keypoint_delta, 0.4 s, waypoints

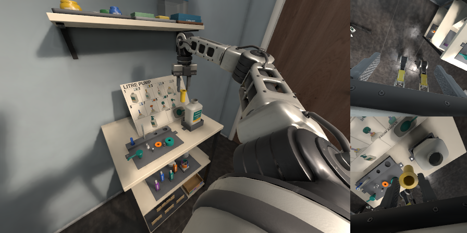R 41 216 578, 0 100 0, 97 1 24, 37. L -421 137 92, 0 100 0, 65 0 76, 110. Base. Head -49 34. Camera 470, 0 55 83, 100 0 0

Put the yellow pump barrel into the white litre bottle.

R568489526504500509498499492 L500500500 B500500500
